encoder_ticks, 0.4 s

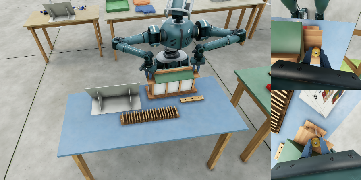R joints 102 80 -106 133 -91 85 96, 319 -305 194, -1 1 -100, -69 -72 0, 25. L joints 105 35 -108 131 -86 76 -96, 308 101 197, 0 0 -100, 17 99 0, 25. Torso joints 421. Base. Camera 1494 -514 1203, -72 5 -69, 13 99 -5
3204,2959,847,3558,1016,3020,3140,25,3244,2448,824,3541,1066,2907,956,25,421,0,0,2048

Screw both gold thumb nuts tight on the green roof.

3179,2955,873,3562,1004,3026,3723,0,3228,2453,840,3540,1055,2921,382,0,421,0,0,2048
